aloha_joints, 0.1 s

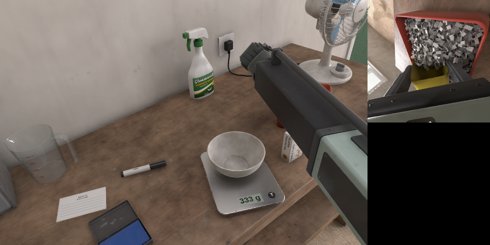R joints 70 259 -46 -88 18, 144 -806 950, -66 -28 -70, 74 -6 -67, 74. Torso joints 629. Camera 340 -5 1462, 21 -77 -60, -98 -19 -11
[1.227, 0.259, -0.800, -1.528, 0.309, 0.68, 0.629]

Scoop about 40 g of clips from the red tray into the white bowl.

[1.203, 0.281, -0.886, -1.645, 0.083, 0.50, 0.629]
